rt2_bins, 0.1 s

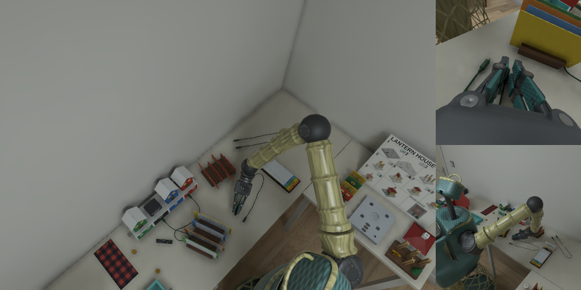R 538 -96 43, -52 66 -54, 78 63 0, 11. Camera 165 253 1568, 42 -27 -87, -53 -85 0

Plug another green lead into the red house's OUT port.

0 132 132 136 124 126 110 243
